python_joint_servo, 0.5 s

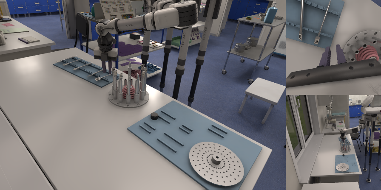R joints -65 96 104 130 90 75 77, 583 3 89, -7 -4 -100, -63 78 1, 18. Torso joints 647. Base. Camera 1138 751 529, -64 -56 -53, -69 72 7
arm.servo_j([-1.142, 1.677, 1.821, 2.277, 1.565, 1.306, 1.348])
arm.gripper.move(0.018)
torso.move(0.647)
base.move(0.000, 0.000, 0.000)

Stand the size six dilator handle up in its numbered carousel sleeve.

arm.servo_j([-0.913, 1.491, 1.857, 1.960, 1.137, 1.564, 1.934])
